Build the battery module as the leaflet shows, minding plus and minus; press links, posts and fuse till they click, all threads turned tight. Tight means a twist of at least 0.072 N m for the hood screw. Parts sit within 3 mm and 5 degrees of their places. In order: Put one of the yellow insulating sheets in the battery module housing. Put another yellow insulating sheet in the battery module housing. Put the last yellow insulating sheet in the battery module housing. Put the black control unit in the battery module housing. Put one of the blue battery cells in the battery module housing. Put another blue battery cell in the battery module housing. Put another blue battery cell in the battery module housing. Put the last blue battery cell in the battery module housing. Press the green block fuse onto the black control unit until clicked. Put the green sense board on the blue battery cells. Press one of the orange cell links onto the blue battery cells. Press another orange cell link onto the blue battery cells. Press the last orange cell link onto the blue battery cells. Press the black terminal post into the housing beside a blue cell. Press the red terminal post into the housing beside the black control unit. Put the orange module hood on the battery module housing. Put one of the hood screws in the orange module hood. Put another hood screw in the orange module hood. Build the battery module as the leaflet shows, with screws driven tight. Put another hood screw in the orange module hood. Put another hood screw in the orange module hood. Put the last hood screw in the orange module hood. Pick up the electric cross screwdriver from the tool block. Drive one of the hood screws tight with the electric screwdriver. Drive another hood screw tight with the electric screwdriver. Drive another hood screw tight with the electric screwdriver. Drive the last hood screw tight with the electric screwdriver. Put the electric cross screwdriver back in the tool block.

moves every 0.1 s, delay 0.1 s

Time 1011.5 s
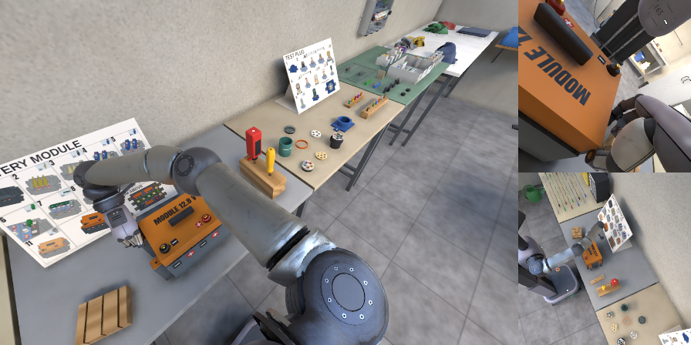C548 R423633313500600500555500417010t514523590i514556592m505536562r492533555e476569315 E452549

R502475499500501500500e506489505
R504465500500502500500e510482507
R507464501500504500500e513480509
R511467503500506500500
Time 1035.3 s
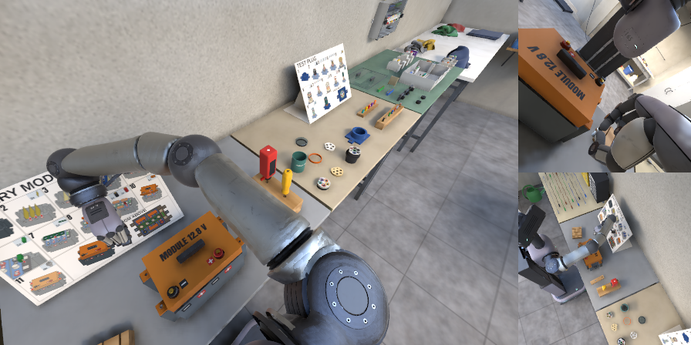C548 R426617302510599486557483420000t515530590i516547591m506538554r492535549e476562315 E452549

R516526465486503488500
R509526479492502493500
R503519491
R501510496499500499500
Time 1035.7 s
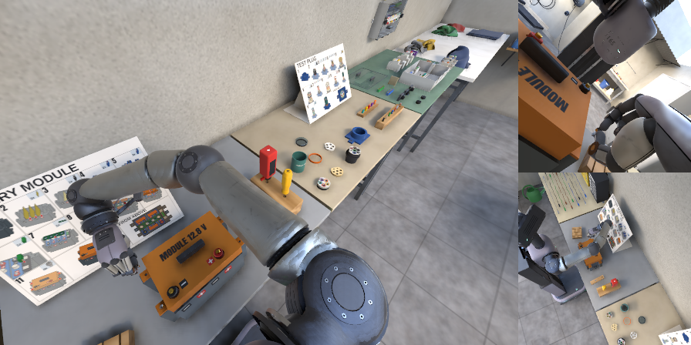C548 R433625289525591468549460423000t515530590i516547591m506538554r492535549e477570316 E452549

Rt500503500i501495497r500501499
R501500499
hold
Rt500504498i500498500
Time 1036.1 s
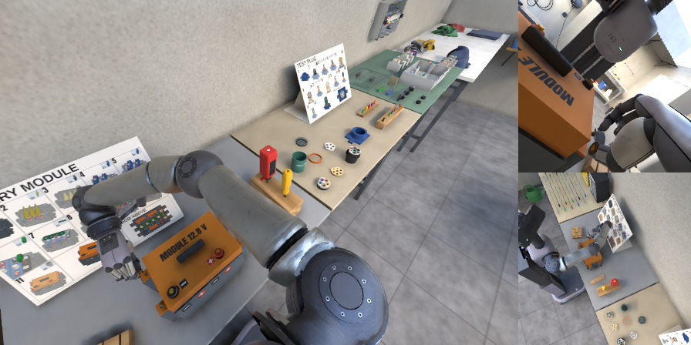C548 R433627288525591467549458423000t515531590i516544590m506538554r492535548e476571316 E452549

hold
hold
Rt500503499i500498500
hold
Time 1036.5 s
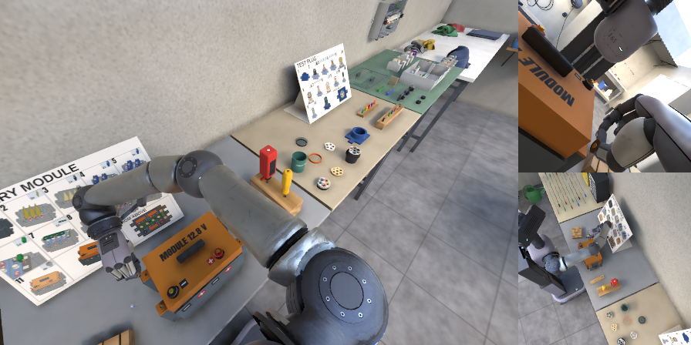C548 R433627288525591467549459423000t515533590i516543590m506538554r492536548e476571316 E452549

hold
Ri500498499
Rt500501500i500499500m500500501r500500501
Rm500499502r500499502
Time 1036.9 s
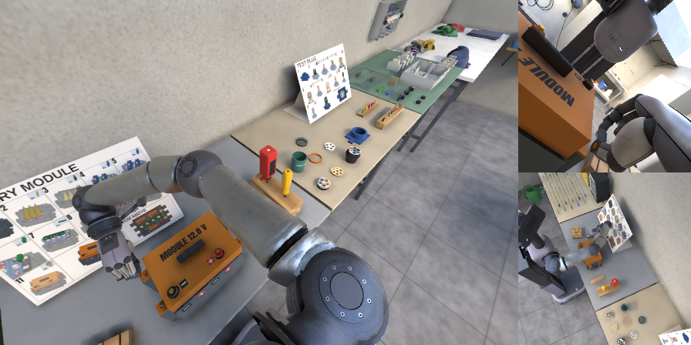C548 R433627288525591467549459423000t515534590i516543591m506538554r492536548e476571316 E452549

Rt500502499
Rm500499502r500499502
hold
Rm500500501r500500501
